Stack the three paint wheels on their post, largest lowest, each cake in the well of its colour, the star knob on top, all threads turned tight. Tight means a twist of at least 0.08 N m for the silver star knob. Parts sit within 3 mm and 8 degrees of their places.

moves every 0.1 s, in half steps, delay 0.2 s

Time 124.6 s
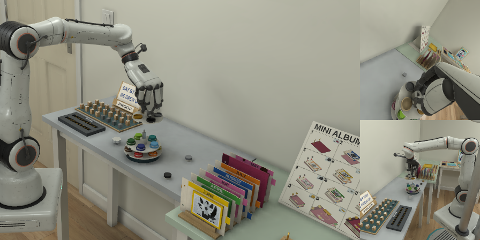C524 R485652612502600501575500434017t522545677i534582678m509583678r486561580l469559572e389578551

R491536479498530504500
R493548486498520502500
R496542492498510502500
R498518496
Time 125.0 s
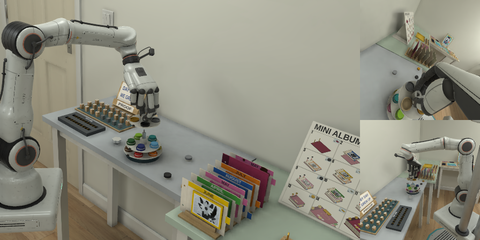C524 R483656608501600501556500417017t522545677i534582678m509583678r486561580l469559572e392579554

hold
hold
R500502498
R502506496498500500500
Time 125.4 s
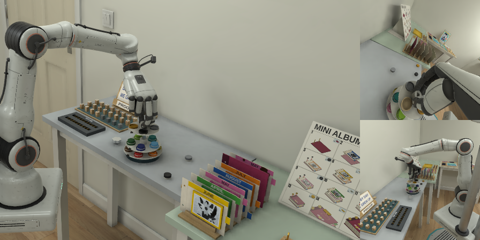C524 R482661607500600500552500414017t522545677i534582678m509583678r486561580l469559572e393579556

R502510496
R500510498
R498510498
R498510498
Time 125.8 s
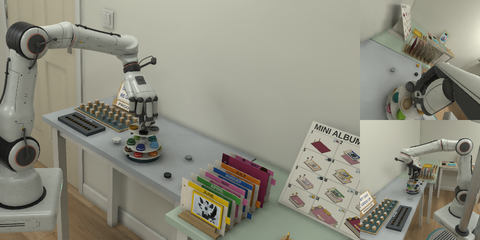C524 R482663607500600499552499414017t522545677i534582678m509583678r486561580l469559572e394579556

R500510498
R500508498
hold
hold
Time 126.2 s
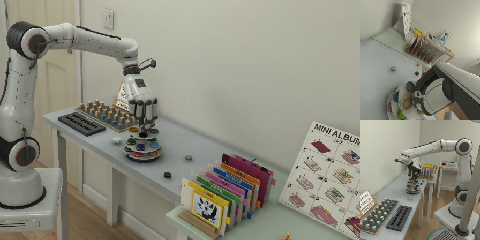C524 R482665607500600499552499414017t522545677i534582678m509583678r486561580l469559572e394580557

hold
R498512498
R498524498
R500524498
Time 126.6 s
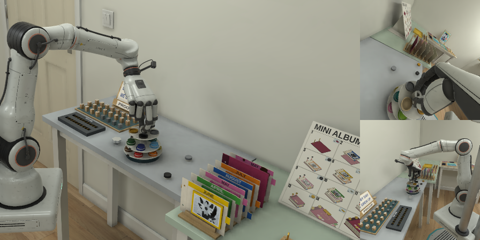C524 R482666607500600499552499414017t522545677i534582678m509583678r486561580l469559572e394580557

R500518498t500514496m499491496
hold
hold
hold
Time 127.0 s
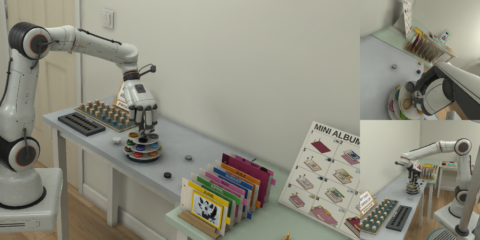C524 R482671607500600499552499414017t522545677i534582678m509583678r486561580l469559572e395580558

Rt500507498i499497499m500496498
Rt500499500i500499500m500499500
R500496498i500501500m500501500
R500492496t500499500i500502500m500502500
R502472492500502500500t500499500i500502500m500502500
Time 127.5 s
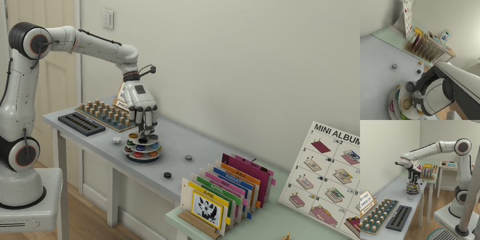C524 R482671607500600499552499414019t522543677i534583679m509584679r486561580l469559572e395580558

R509452483500506500500t500498500i500503500m500503500
R528450460500516500500t500492500i500511500m500510500r500499502l501498504
R546464433500528500500t500491500i500513500m500512500r500497509
R559492416500534500500t500495500r500499507l501498508
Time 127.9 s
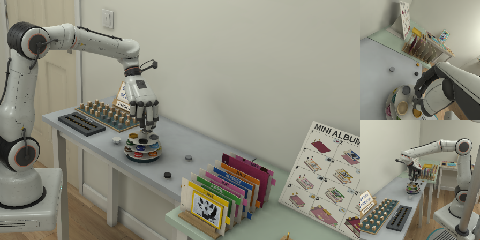C524 R484664604500600499549499413025t521541677i534586678m509587678r486561580l469559572e395580557

R561516414500534500500t500499500r500499504l501499506
R561530414500534500500r500500503l500500504
R559534414500534498500l500500502
R559536414498536498500r500500503l500500503
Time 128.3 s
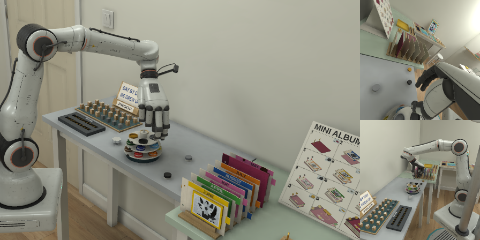C524 R497664587499600500526500403043t521534677i534598678m509598679r486558588l470556581e401581557

R559536416498536498500r500500503
R561538414498534498500r500500503
R557540418500532498500r500499502l501499501
R551546423500532498500r500499502
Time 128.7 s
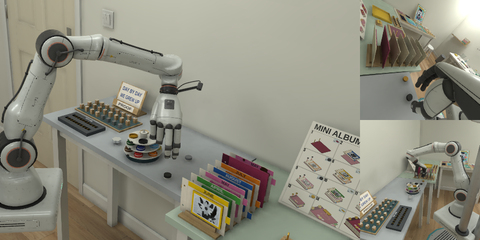C524 R511672569499600500499500400043t521534677i534598678m509598679r486558592l469556584e413584559

R546552431498528498500
R533552450498520498500
R518544473500510498500
R505524488500504498500
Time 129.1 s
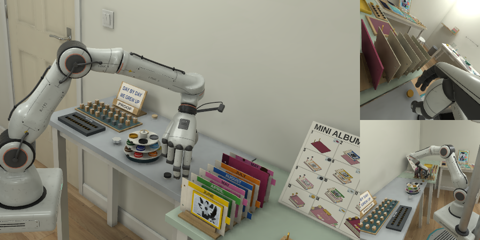C524 R522683553499600500477500403043t521534677i534598678m509598679r486557594l470555585e428592558

R500508496
hold
hold
hold
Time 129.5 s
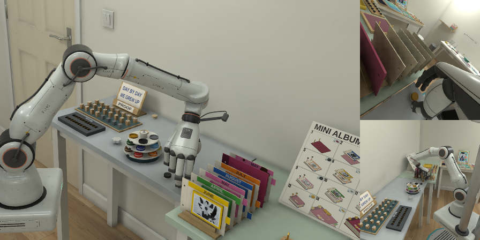C524 R524687551500600500473500404043t521534677i534598678m509598679r486557594l470555585e432594557

hold
hold
R498498500
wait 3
R500512500t500506500i499493500m500494500
R500526500
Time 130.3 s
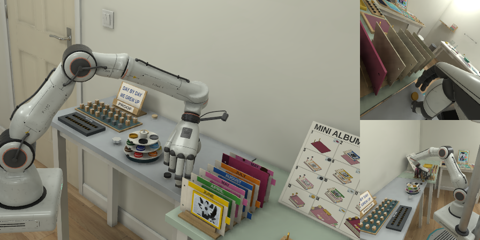C524 R524687551500600500474500404043t521534677i534598678m509598679r486557594l470555585e432594558

R498524500t500505500i500493500m500494500
R498510498t500505500i500493500m500494500
Rt500505500i500493500m500494500
Rt500505500i500493499m500494499
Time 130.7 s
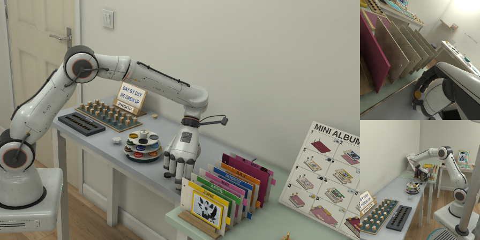C524 R524692551500600500474500404029t522540677i534590679m509592679r486557594l470555585e433595558

Rt499500500i500498499m500493499
Rt500503499i500497499m500498499
R498496500t501508498i499497499m500498499r500500498l500501498
R494480504m500499499r500500496l501500496
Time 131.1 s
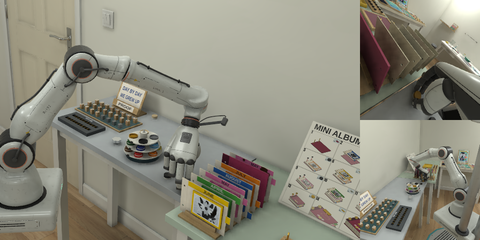C524 R524692551500600500474500404022t521542677i534584678m509585678r486557594l470555585e433595558

R487460513r500500496l501501496
R472446530500496500500t500506498r500500496l501501496
R457440547r500500496l500501497
R443442560500496500500t500507498i500496499m500497498r500500496l500500497
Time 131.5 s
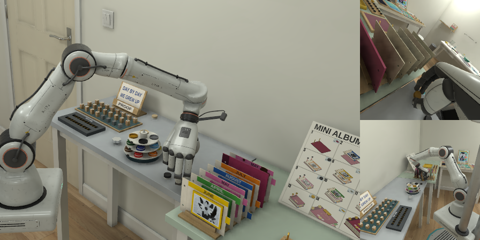C524 R522686553500600500474500403020t522544677i534585678m509586678r486557590l470556581e432594558

R438450564500494500500m500496498r500501496l500501497
R436456568500494500500t501508498r500501496l500501497
R434460570500494502500i499496499r499501496l500501497
R434464570500494502500r499501497l500501497
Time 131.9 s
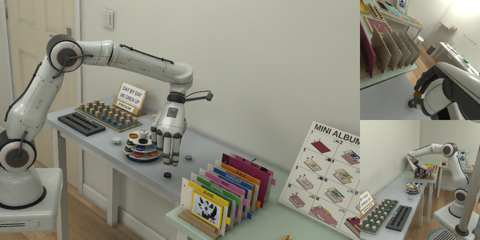C524 R510674566501600500478500402020t521544676i534584678m509586678r486558585l470557576e421588559

R432466572500494502500r499502498l500501498
R432466572500494502500
R432468572500494502500r500502498l500501499
R432472572502492502500
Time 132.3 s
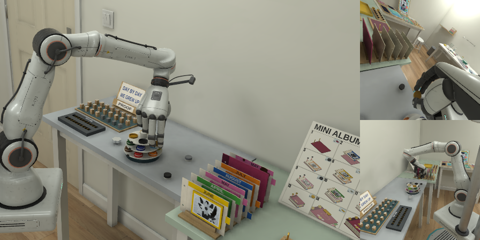C524 R495667582501600499483500401020t521544676i534584678m509586678r486559581l469559573e411584561

R432480572502492502500
R432494572500494502500
R440512566500496502500
R459530545502496504500
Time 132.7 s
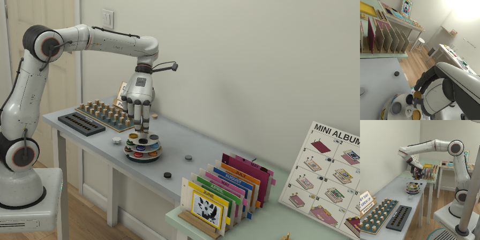C524 R480661598502600500488500401020t521544676i534584678m509586678r486560579l469560572e404582562

R477538521
R492526506
hold
hold
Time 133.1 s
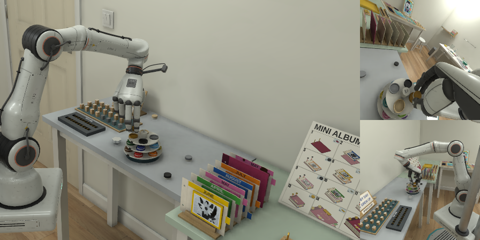C524 R472668607500600499490499400020t521544676i534584678m509586678r486560579l469560572e402583565

hold
hold
R498506496
R500512496
R500514496
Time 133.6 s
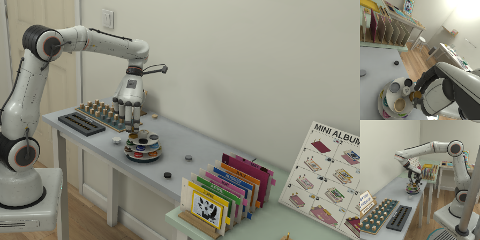C524 R472668607500600500490500400020t521544676i534584678m509586678r486560579l469560572e403583565

R502512498
R500510498
R498508498
hold
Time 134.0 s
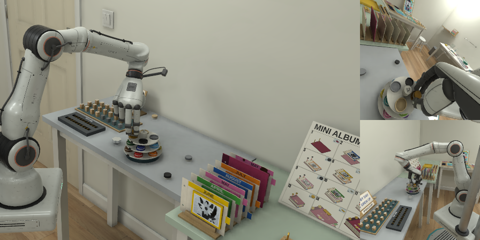C524 R473671607500600500490500400020t521544676i534584678m509586678r486560579l469560572e403583566

hold
hold
R500498496
hold
R500498494
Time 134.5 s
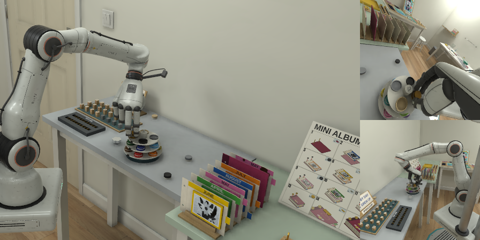C524 R472672607500600500490500400020t521544676i534584678m509586678r486560579l469560572e403583566

hold
hold
R500498498
hold
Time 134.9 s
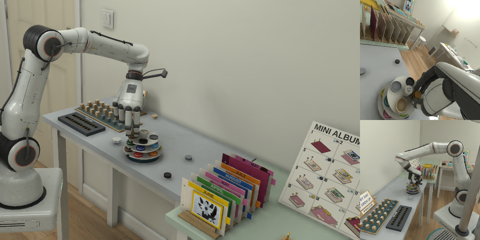C524 R473672606500600500490500400020t521544676i534584678m509586678r486560579l469560572e403583566

Rt502506499i499497499m500497499
Rt501502500i500499500m500499500
R500496498t500499500i500501500m500501500
Rt499499500i500501500m500502500
R500492498t499498500i500502500m500502500
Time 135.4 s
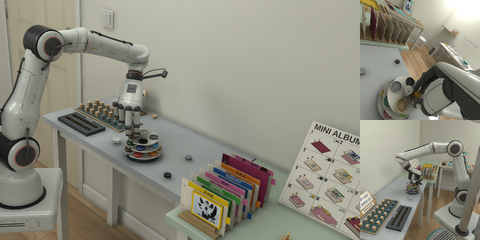C524 R473672606500600500490500400021t522543677i534585678m509586678r486560579l469560572e403583566

R502472494500498500500t500498500i500503500m500503500
R507450488500494500500t500495500i500507500m500506500r500499502l500499502
R522446471500482500500t500492500i500511500m500509500r500496504l500500504
R537456456500472500500t500495500r500498508l501498505
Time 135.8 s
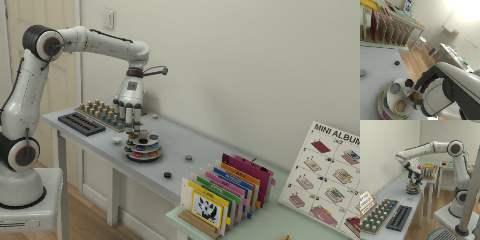C524 R473668606500600500492500400027t521541677i534588678m509590678r486560579l469560572e403583565

R547482443500466500500r500499506l502497508
R550506439500464498500r500500504l501498505
R550524439500464498500r500500503
R549530441500464498500r500500503l500500503
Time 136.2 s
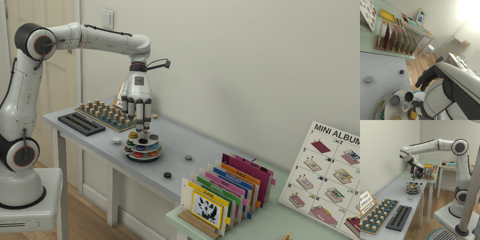C524 R482661596499600500514501401042t521535677i534598678m509598678r486558588l470556580e399581559

R550534439500462498500r500500503
R550534439500462498500r500500503
R549538441500464496500r500500503l501499501
R549542441500464496500
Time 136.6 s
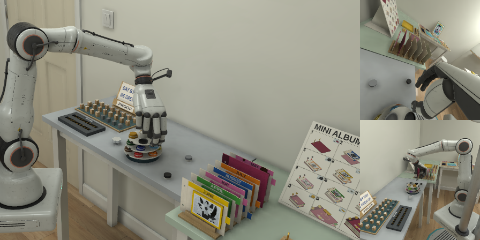C524 R494668583498600501541501409042t521535677i534598678m509598678r486557591l469556584e395579553

R547554441500464496500
R543560447500468496500
R530558464500478496500
R515550479500488496500
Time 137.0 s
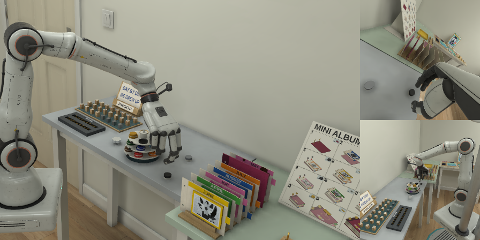C524 R505679571499600500564501423042t521535677i534598678m509598678r486557594l470555584e393579549

R504530492
hold
hold
hold
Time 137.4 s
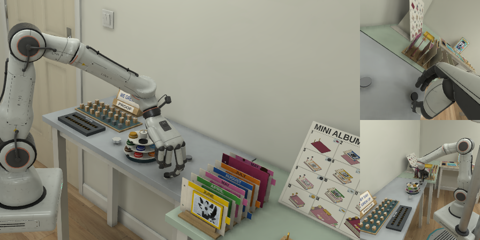C524 R508687567500600500570500429042t521535677i534598678m509598678r486557594l470555584e396579549

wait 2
R500500500
hold
R498500500
R498498500
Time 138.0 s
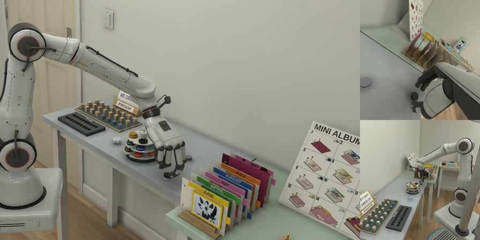C524 R508687567500600500570500429042t521535677i534598678m509598678r486557594l470555584e396579549

hold
R500500500t500503500i500496500m500497500
R498514500t500505500i500494500m500495500
R498524500t500505500i500494500m500495500
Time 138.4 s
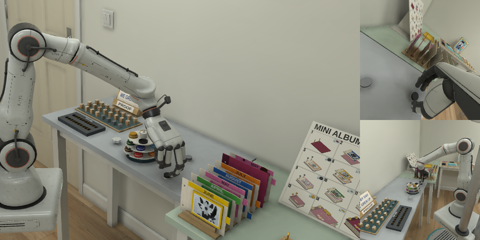C524 R508687567500600500570500429042t521535677i534598678m509598678r486557594l470555584e396579549

R498520498t500505500i499493500m500494500
R498508498t500504500i499493500m500494500
R498502498t500504500i500493500m500494500
Rt500504500i500493500m500494500
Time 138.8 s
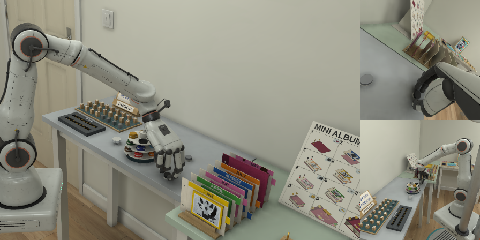C524 R508692567500600500570500429027t522541677i534589679m509590678r486557594l470555584e397579550

Rt499500500i500498500m500494500
Rt500503499i500497499m500499499
R500496500t501508498i499497498m500499498r500500497l500501498
R496480502500498500500t501508498r500500496l501500496
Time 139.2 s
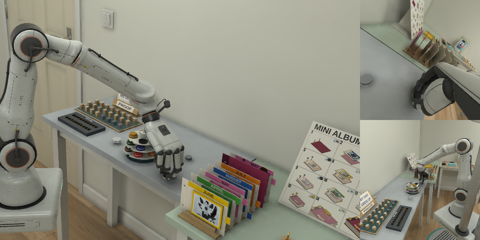C524 R508692567500600500570500429022t521542677i534584679m509585679r486557594l470555584e397579550

R492460508500494500500i499497499m500497499r500500496l501501496
R479442521500488500500i500496499r500500496l501501496
R468434536500482500500r500500496l500501497
R455436549500474502500t500507499r500501496l500500497
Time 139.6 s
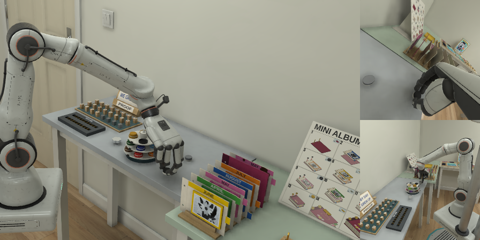C524 R507686569501600500572499431020t521544677i534584678m509586678r486557589l470556580e395579549

R447442559500468502500i499495499r500501496l500501497
R444450564502466502500t501509498m500496499r499501496l500501497
R444456565502466502500r499501497l500501497
R446464565502468502500r499501497l500501497
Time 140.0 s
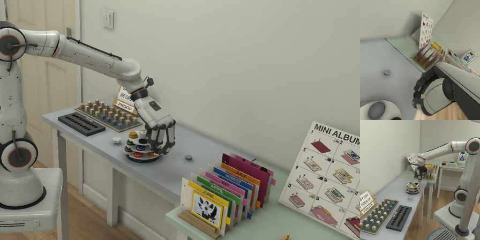C524 R497673580501600499585499447020t521543677i534583678m509586678r486558584l470558576e383578543

R448472561502470502500r500502498l500501498
R459494547502476502500
R474510530502482502500m499496498r500502499
R487512515
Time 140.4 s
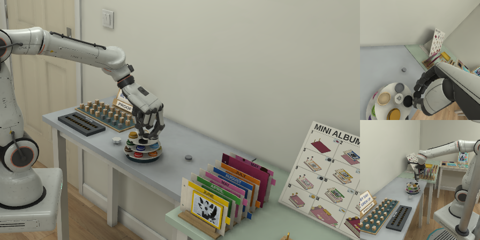C524 R485666594501600499595499468020t521544677i534583679m509586678r486559581l469559573e374578537

hold
hold
hold
R502506498
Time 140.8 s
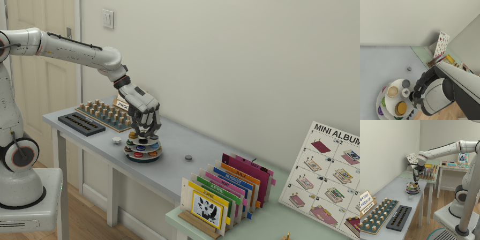C524 R482668597500600500596500473020t521544677i534584679m509585678r486561580l469559573e373579535

R502514500
R502518500
R502514500
R502510498
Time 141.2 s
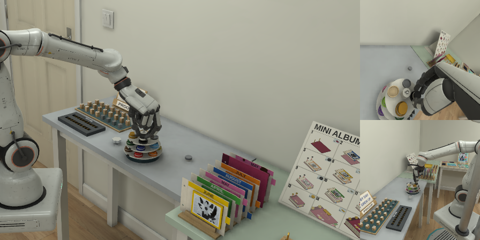C524 R483670597500600500596500473020t521544677i534584679m509585678r486561580l469559573e373579536

R500508498
hold
hold
hold
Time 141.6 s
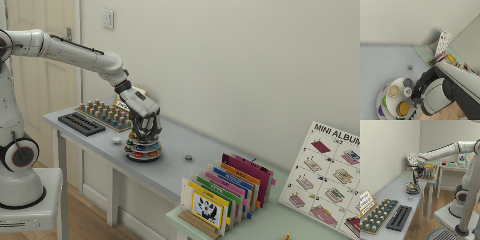C524 R483672597500600500596500473020t521544677i534584679m509585678r486561580l469559573e374578536

hold
Rt501504499i499497499m500498499
R500496498t500499500i500499500m500499500
Ri500501500m500501500
R500494500t500499500i500502500m500502500
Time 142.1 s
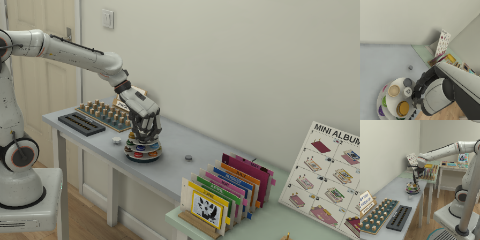C524 R483672597500600500596500473020t521543677i534584679m509585678r486561580l469559573e374578536

R500480506t500499500i500503500m500503500
R501466518500498500500t500497500i500503500m500503500
R502460538502496500500t500493500i500511500m500508500r500499502l501498503
R503464556504496500500t500492500i500512500m500510500r500495505l501496505
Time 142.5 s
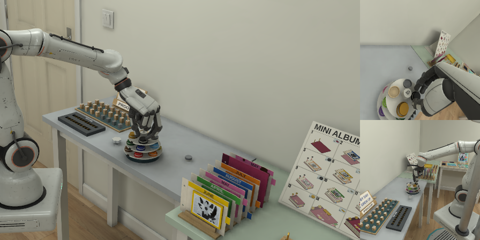C524 R483669598500600500596500473025t521541677i534586679m509588678r486561580l469559573e374579536

R504474566504494500500t500496500r500497509l501498507
R504484566504494500500r500499506l501499505
R503500550504496500500r500499504
R502512530r500500503l500500502
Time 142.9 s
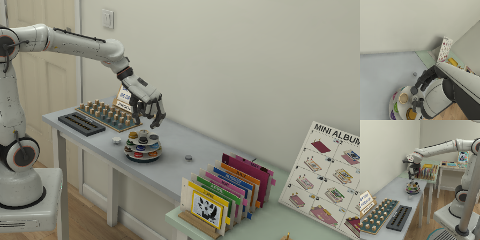C524 R484662611500600502597500477043t521534677i534598679m509598678r486557588l469556579e378578539

R501512512r500500503l500500503
Rr500500503
Rr500500503l501500502
Rl501500502
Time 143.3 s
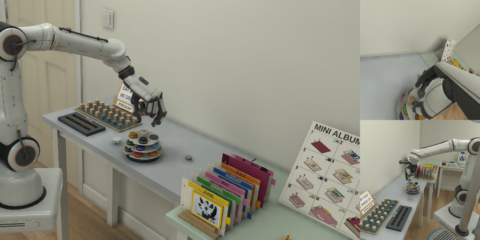C524 R484664617500600503598500478043t521534677i534599679m509598678r486557592l469556583e382578543

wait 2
Rt500499500i499502500m500499499
Rt500489502i497514502m499487492
Rt500472502i494532502m498469468
Rt501461500i493536500m499470448
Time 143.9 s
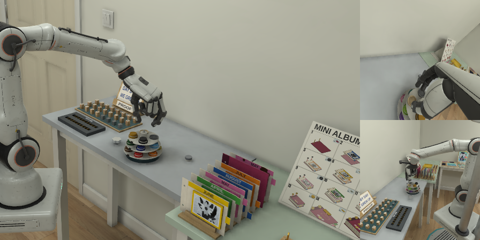C524 R484664617501600504598500478043t521534677i534599679m509598678r486557594l470555585e382578542

Rt501469498i492528497m499484447
Rt501478496i495518495m502495465
Rt500490497i497509497m501498485
Ri498504498m501498494
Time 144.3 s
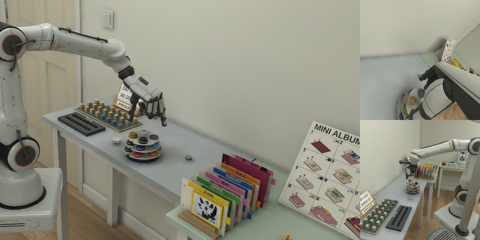C524 R484664617501600504598500478086t522495678i526639679m507564622r486557594l470555585e382578542

hold
hold
Ri499501500m500500499
Rt500502501i499498501
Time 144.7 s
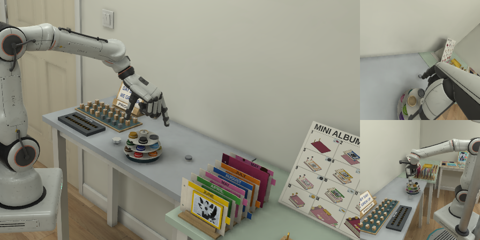C524 R484664617501600504598500478099t522485675i522648676m509562606r486557594l470555585e382578542

R501494510502498500500t500512501i500485502
R502486530t500517501i500482502
R503488554504496498500i500486500
R505500576506494498500t500511500i500489500
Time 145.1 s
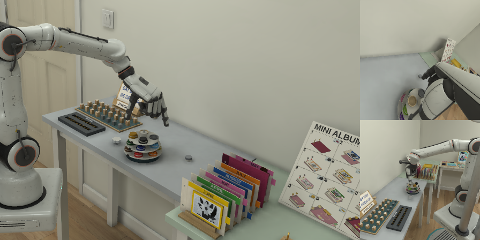C524 R484664618500600504598500479092t521489676i521642678m509562605r486557594l470555585e382578543

R505514590506492500500t500512500i500488500
R506520596506492500500t500514500i500487500
R506524596508492498500t500512500i500488500
R506524592508492498500t500511500i500488500
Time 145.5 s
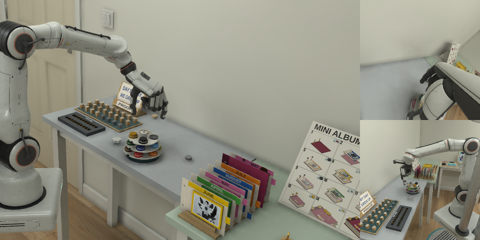C524 R485663634501600507599500483063t522508677i522623678m509562605r486557594l470555585e388578550

R506526592508492500500t500510500i500488500
R508526592508492500500t500509500i500488500
R508526594510494499500t500509500i500495500
R506526592510494497500t500509500i500495500
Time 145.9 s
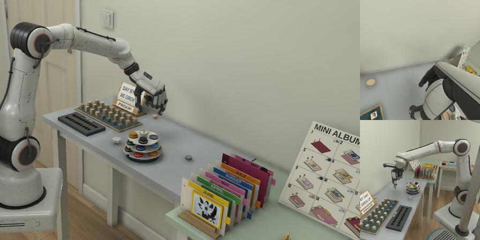C524 R486669655501599511599500489040t521523677i522606678m509562605r486557594l470555585e396581563

R506528592508492498500t500501499i500495499m500500499r500500499l500500499
R506530592508492500500t499500500i500498500m500501500l500500499
R507534588510494499500t500499500l501500500
R505538582510494499500t501505500i500497500m500500499r500501499l500500499
